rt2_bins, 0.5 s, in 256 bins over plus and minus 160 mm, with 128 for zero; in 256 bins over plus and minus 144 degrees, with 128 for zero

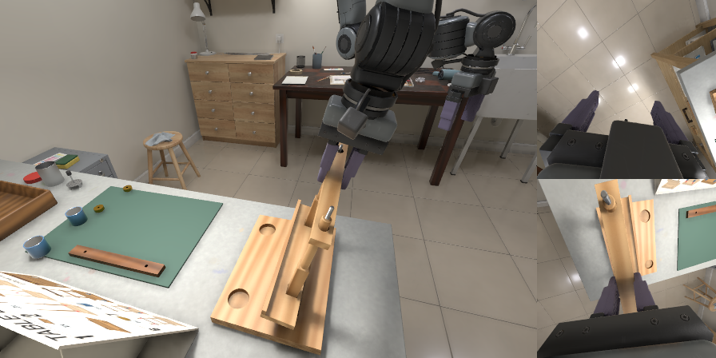R 507 -145 270, -18 -14 -97, -70 -68 23, 27. L 445 337 239, 0 0 -100, 0 -100 0, 94. Base. Camera 776 -413 513, -73 39 -56, 49 87 -4

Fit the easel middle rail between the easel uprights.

0 129 130 136 128 128 128 202 128 128 128 128 128 128 0 128 128 128
